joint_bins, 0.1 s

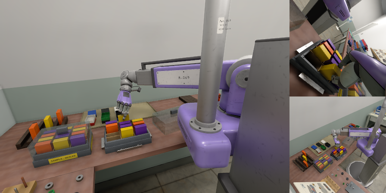R joints -53 84 85 41 -106 -144, 249 474 108, -17 32 -93, -96 -27 8, 1, tips 16 31 122, 16 63 122, 7 32 70, -8 29 64, -17 31 56. Torso joints 697. Base. Camera -406 340 441, 95 2 -33, 0 -100 -5

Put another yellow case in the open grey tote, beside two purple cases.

127 127 126 125 132 126 0 128 127 129 128 129 129 128 128 128 128 128 128 128 128 128 128 128 128 128
